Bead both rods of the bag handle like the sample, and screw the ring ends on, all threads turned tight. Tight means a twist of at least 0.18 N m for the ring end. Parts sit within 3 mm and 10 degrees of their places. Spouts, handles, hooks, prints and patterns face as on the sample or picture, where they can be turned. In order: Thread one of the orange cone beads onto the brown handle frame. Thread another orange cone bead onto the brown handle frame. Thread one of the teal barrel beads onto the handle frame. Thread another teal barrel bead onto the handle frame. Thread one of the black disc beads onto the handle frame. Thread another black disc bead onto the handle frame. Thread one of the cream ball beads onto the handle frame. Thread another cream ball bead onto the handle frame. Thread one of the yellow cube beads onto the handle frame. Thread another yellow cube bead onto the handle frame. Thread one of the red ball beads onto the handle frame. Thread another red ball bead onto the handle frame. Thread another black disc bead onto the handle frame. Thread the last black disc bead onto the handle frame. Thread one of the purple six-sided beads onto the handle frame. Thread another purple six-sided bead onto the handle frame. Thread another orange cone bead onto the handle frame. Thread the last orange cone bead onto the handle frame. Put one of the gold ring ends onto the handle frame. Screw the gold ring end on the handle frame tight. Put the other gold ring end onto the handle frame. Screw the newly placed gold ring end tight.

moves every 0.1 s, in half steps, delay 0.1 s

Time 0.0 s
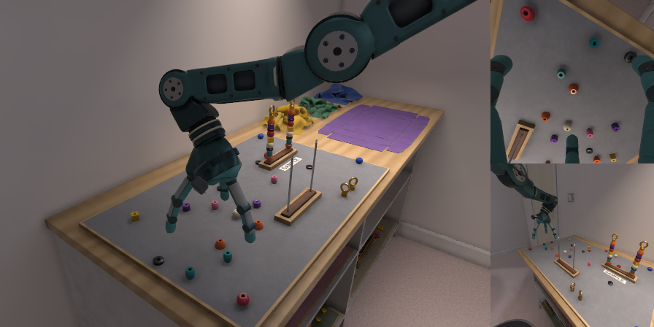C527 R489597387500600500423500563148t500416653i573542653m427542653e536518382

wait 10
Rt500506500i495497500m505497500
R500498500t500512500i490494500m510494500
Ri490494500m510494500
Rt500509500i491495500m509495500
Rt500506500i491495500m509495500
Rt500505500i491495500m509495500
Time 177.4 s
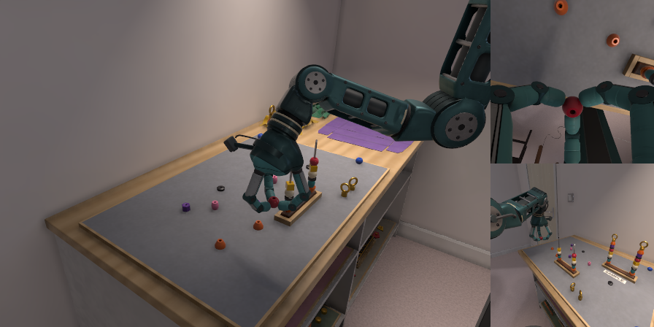C527 R519592399499600500579501562019t500482636i515509636m485509636e597551403

R533442586500506497500
R533442586500506497500
R532442587501506499500
R530448583501506499500
R527458572501504499500
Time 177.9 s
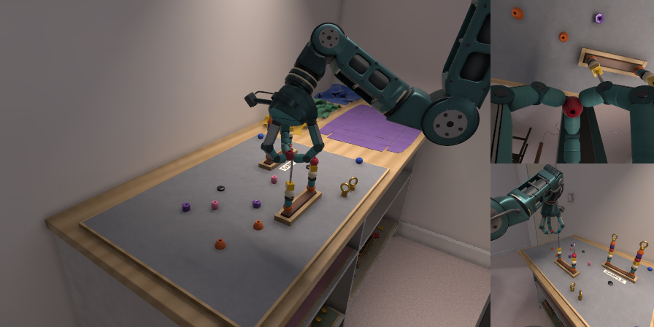C527 R527578420500600500582500557019t500482636i515509636m485509636e595551406

R517482546501504499500
R507504523
hold
hold
hold
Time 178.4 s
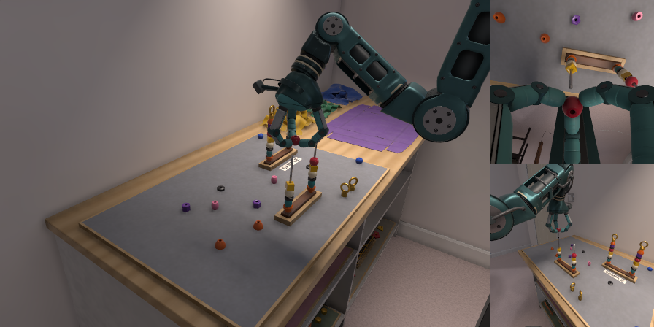C527 R530576427500600500583500556019t500482636i515509636m485509636e594550408

R500500500
R500502500
R499514501
R497526500
R499528499
R500522500
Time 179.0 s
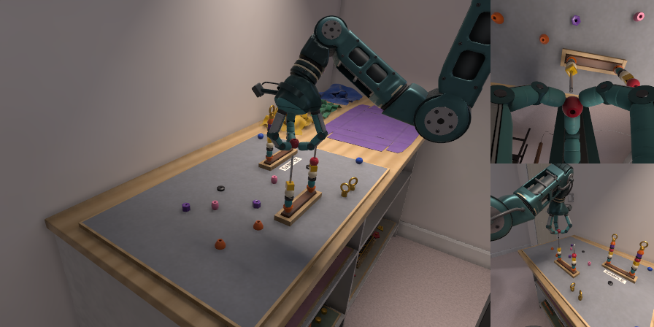C527 R530580427500600500583499556019t500482636i515509636m485509636e596551407

R500516500
R500516500
R500518500
R500520500
R500526500
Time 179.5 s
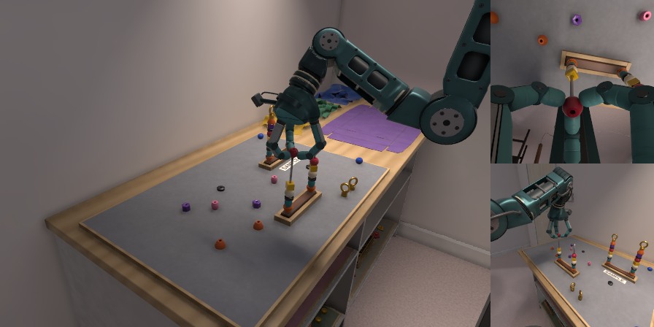C527 R529585427500600501583499556019t500482636i515509636m485509636e597551406

R500534500
R501548501
R501556501
R501552501
R500540500500500500500
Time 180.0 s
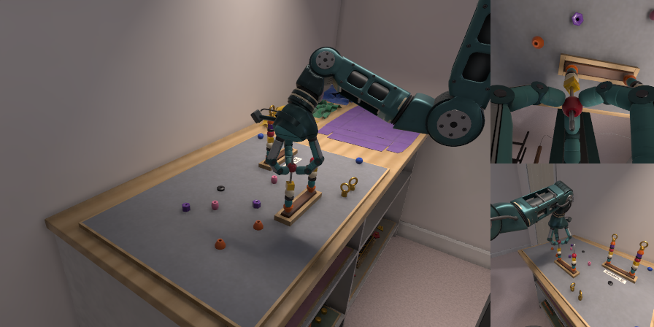C527 R529594427501600500583499556019t500482636i515509636m485509636e600551405

R500522500
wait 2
R501500501
Rt500501500i497498498m503497498
R500500500i499499499m501499499
R500494500t500499500i501500500m499500500
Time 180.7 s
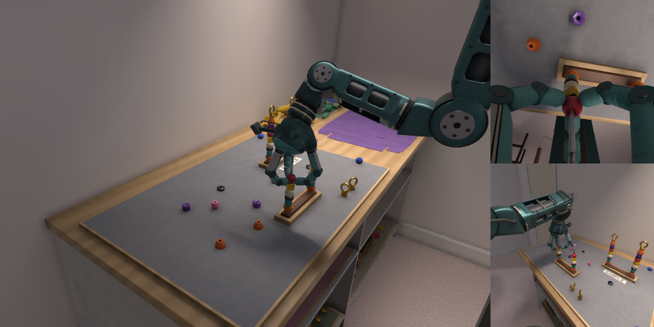C527 R529600427501600501583499556019t500482636i515509636m485509636e601551404

R500478500t500499500i501501500m499501500
R500456503t500498500i502501500m498501500
R500434506500502500500t500497500i502501500m498501500
R499420514500504500500t500494500i505503500m495503500
R497432542500506500500t500494500
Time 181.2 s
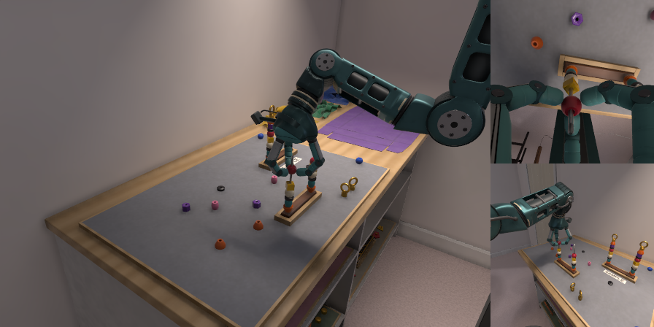C527 R529589428500600501583499555025t500479636i517510636m482510636e598551406

R495454576t500497500i504502500
R497482602499504499500
R497500615499506499500
R504510616500506500500
R513512614500506500500
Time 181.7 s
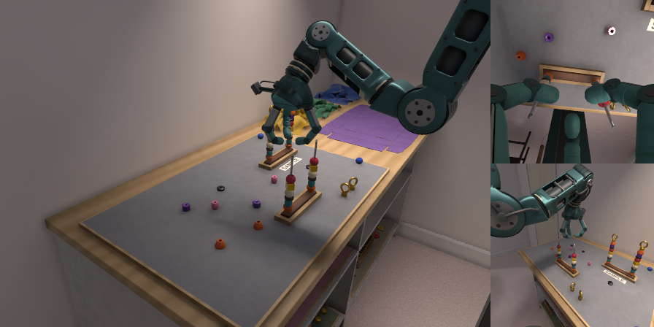C527 R529582450500600500586500551034t500475636i522513636m478513636e588548419

R527512609
R542512607503504500500
R558514601503506500500
R567514593501506499500
R571522586501506499500
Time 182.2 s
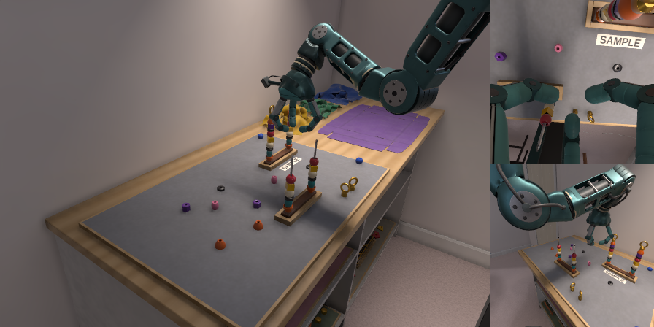C527 R539586478500600500588500547034t500475636i522513636m478513636e587544433

R570534579
R557554564501504499500
R541570546500506500500
R523590525
R509600510503504500500
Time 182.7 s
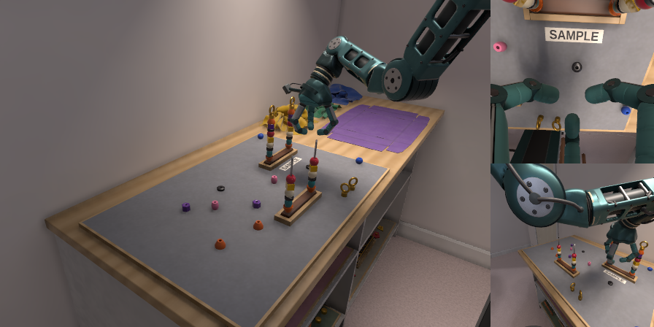C527 R553596494500600499590500543034t500475636i522513636m478513636e591541440

R501586501503504500500
R501562499
R501532499
hold
hold
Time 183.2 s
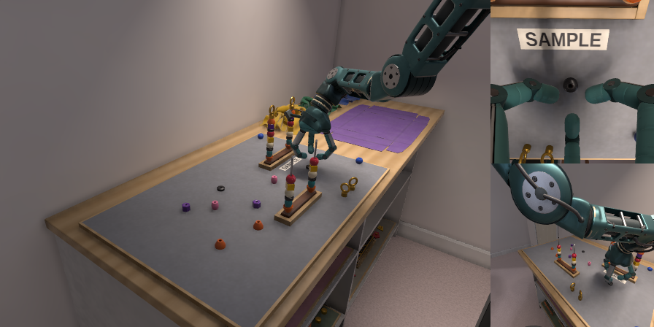C527 R554615495500600500591500541034t500475636i522513636m478513636e591540442

R499500499
hold
R499502499
R500516500
R499530499
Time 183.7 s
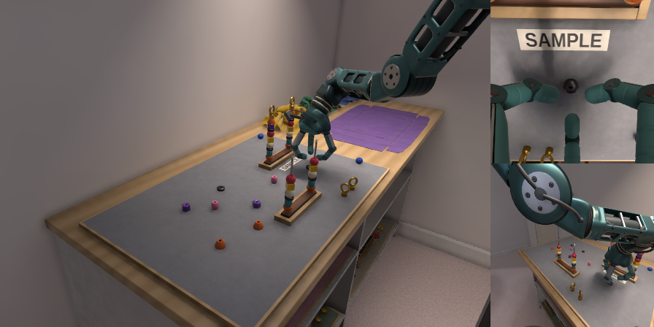C527 R554617495500600500591500541034t500475636i522513636m478513636e591540443

R499538501
R499538501
R500530500
R500518500
R500508500
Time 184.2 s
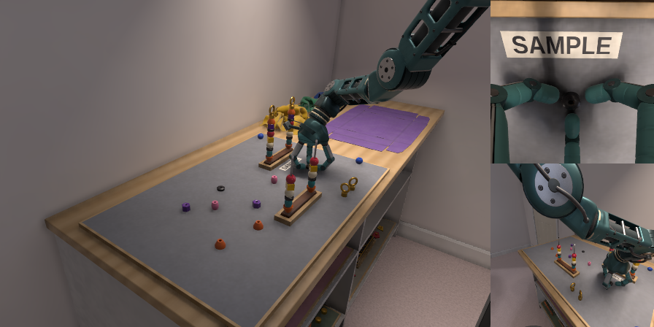C527 R554625495500600500591500541034t500475636i522513636m478513636e589537447

hold
hold
Rt500503500i498499500m502499500
Rt500506500i496498500m504498500
hold
Ri496498500m504498500
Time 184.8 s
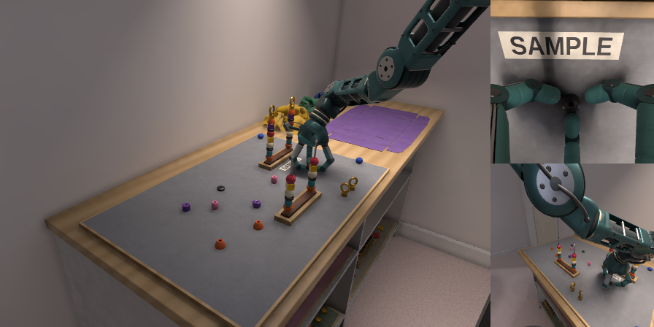C527 R554625495500600500591500541030t500477636i521512636m479512636e589537447

Rt500503500i496498500m504498500
Rt500503500i496498500m504498500
Rt500503500i496498500m504498500
Rt500504500i496498500m504498500
Rt500500499i498499499m502499499
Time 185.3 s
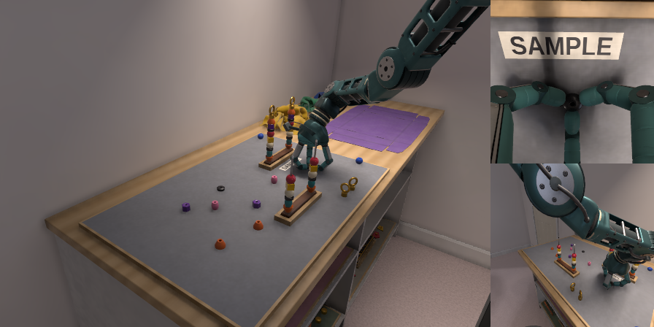C527 R554625495500600500591500541019t500483637i515509637m484509637e589537447

Rt500501498i496498497m504498497
R500500500
R500482500500502500500
R499460499t500502499
R499438490500504500500
R497424479500506500500
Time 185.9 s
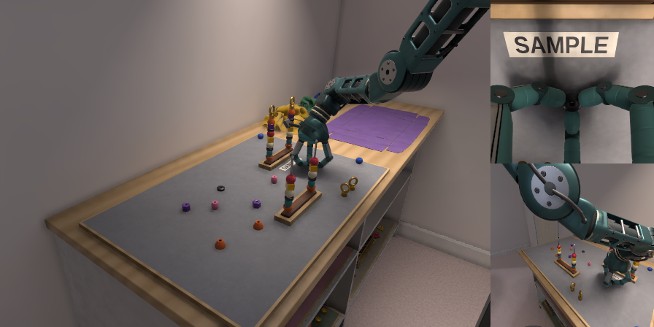C527 R554620495500600500592500540018t500482636i515509636m485509636e591540442

R493418456500506500500
R490416434500506500500
R489420421499508499500
R486424418499510499500
R487426416499508499500
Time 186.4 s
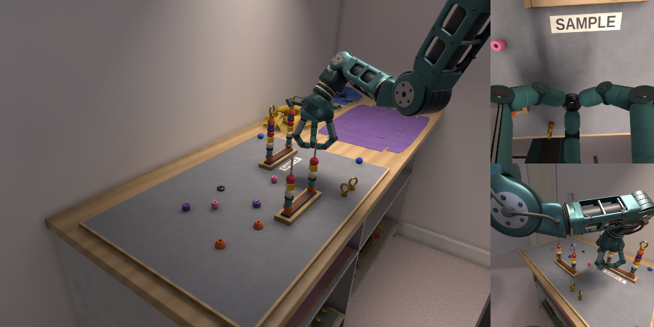C527 R552601483500600501594500535018t500482636i515509636m485509636e594547428

R487426416499508501500
R487428416499508501500
R485430414497508500500
R488438420499508499500
R489450430
